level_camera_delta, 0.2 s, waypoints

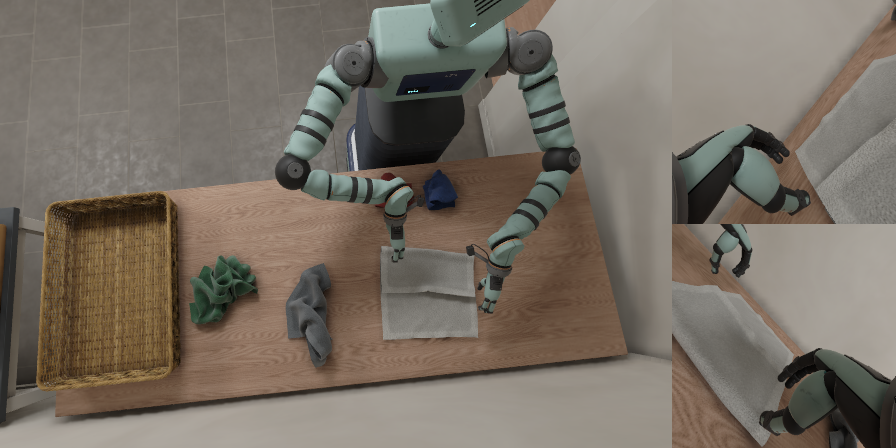R 169 1116 146, 0 98 -20, 4 -20 -98, 41, tips 13 13 104, 18 66 105, 3 68 105. L 418 1113 -2, -1 96 -27, 5 27 96, 47, tips 13 -10 104, 18 -69 105, 3 -69 105. Base. Camera 1186, -1 98 20, 100 1 0

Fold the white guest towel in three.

R502504501500502500504t500498500i500502500m500501500 L493502526502501500497t500497500i500501500m500501500 B500500500
